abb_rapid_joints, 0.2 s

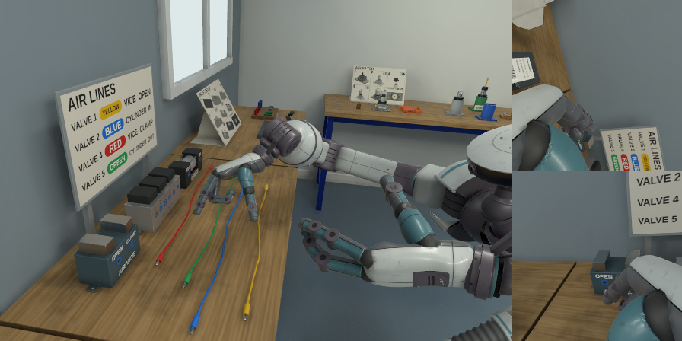R joints 124 50 -62 109 -112 68 -94, 825 -97 192, 14 63 -76, 97 -22 0, 85, tips 21 -14 152, 21 129 153, 8 54 93. L joints 86 54 2 132 -103 68 -45, 640 219 392, 34 -93 16, -87 -24 43, 119, tips 21 13 152, 30 -130 154, 6 -130 154. Torso joints 231. Base. Camera 829 668 657, -9 -91 -41, -100 8 5
T_ROB_R: MoveAbsJ [123.8,49.9,-62.2,109.3,-111.5,68.4,-93.7], vmax, fine, tool0;
T_ROB_R: g_MoveTo 85.4;
T_ROB_R: Set_thumb [21.4,-13.9,151.8];
T_ROB_R: Set_index [21.4,129.5,152.5];
T_ROB_R: Set_middle [8.0,54.5,93.1];
T_ROB_L: MoveAbsJ [86.3,54.3,1.7,131.7,-102.9,68.5,-44.9], vmax, fine, tool0;
T_ROB_L: g_MoveTo 119.0;
T_ROB_L: Set_thumb [21.4,13.5,151.9];
T_ROB_L: Set_index [29.9,-129.6,153.6];
T_ROB_L: Set_middle [5.8,-130.1,154.5];
Set_torso [231.0];
Set_base [0.0,0.0,0.0];

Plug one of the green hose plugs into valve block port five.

T_ROB_R: MoveAbsJ [125.0,49.4,-64.3,108.6,-111.2,68.1,-95.2], vmax, fine, tool0;
T_ROB_R: g_MoveTo 85.5;
T_ROB_R: Set_thumb [21.2,-13.5,151.9];
T_ROB_R: Set_index [21.3,129.4,152.5];
T_ROB_R: Set_middle [8.0,54.4,93.0];
T_ROB_L: MoveAbsJ [86.4,54.3,1.6,131.7,-102.8,68.5,-44.9], vmax, fine, tool0;
Set_base [0.0,-0.1,0.0];
